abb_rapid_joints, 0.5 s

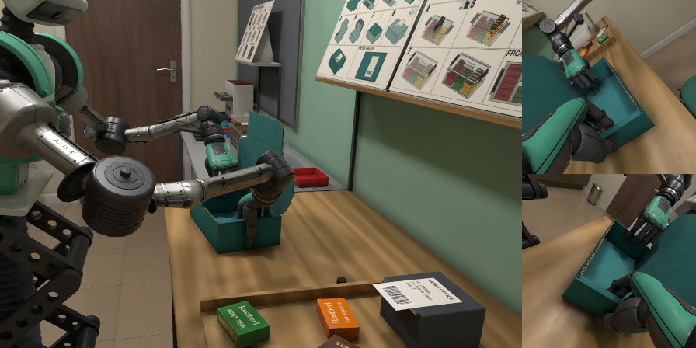R joints 61 36 -58 77 94 -74 -67, 527 -110 25, 0 1 -100, -9 100 1, 16, tips 19 32 127, 24 61 124, 3 65 123, -15 63 121, -31 62 113. L joints 39 35 -31 101 73 -82 -45, 483 116 63, 1 0 -100, -17 99 0, 4, tips 14 -38 123, 22 -56 126, 4 -57 125, -14 -57 121, -27 -59 109. Torso joints 217. Base. Camera 312 -1041 459, 24 93 -28, 97 -24 3
T_ROB_R: MoveAbsJ [61.3,35.7,-57.9,77.3,93.6,-74.0,-67.3], vmax, fine, tool0;
T_ROB_R: g_MoveTo 15.8;
T_ROB_R: Set_thumb [18.9,32.1,126.7];
T_ROB_R: Set_index [24.4,61.0,124.2];
T_ROB_R: Set_middle [3.3,64.8,122.7];
T_ROB_R: Set_ring [-15.1,63.1,121.4];
T_ROB_R: Set_little [-30.5,61.9,112.8];
T_ROB_L: MoveAbsJ [39.4,35.3,-30.6,101.1,72.8,-81.9,-44.9], vmax, fine, tool0;
T_ROB_L: g_MoveTo 3.8;
T_ROB_L: Set_thumb [14.3,-37.6,123.3];
T_ROB_L: Set_index [21.8,-56.1,125.9];
T_ROB_L: Set_middle [3.8,-56.7,124.7];
T_ROB_L: Set_ring [-13.7,-57.2,121.4];
T_ROB_L: Set_little [-27.5,-59.1,108.8];
Set_torso [217.4];
Set_base [0.0,0.0,0.0];

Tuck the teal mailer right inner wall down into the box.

T_ROB_R: MoveAbsJ [61.0,35.9,-57.8,77.4,93.7,-73.5,-67.0], vmax, fine, tool0;
T_ROB_R: g_MoveTo 0.2;
T_ROB_R: Set_thumb [19.9,51.1,121.7];
T_ROB_R: Set_index [23.3,53.9,121.2];
T_ROB_R: Set_middle [3.3,64.6,122.6];
T_ROB_R: Set_ring [-14.1,55.6,118.5];
T_ROB_R: Set_little [-26.7,55.9,111.9];
T_ROB_L: MoveAbsJ [39.2,35.3,-30.8,100.8,72.6,-81.8,-45.0], vmax, fine, tool0;
T_ROB_L: g_MoveTo 0.0;
T_ROB_L: Set_thumb [16.4,-63.4,111.4];
T_ROB_L: Set_index [20.1,-41.0,119.8];
T_ROB_L: Set_middle [4.4,-48.3,120.7];
T_ROB_L: Set_ring [-12.7,-54.7,120.7];
T_ROB_L: Set_little [-27.5,-59.2,108.8];
Set_base [-0.1,0.0,0.0];
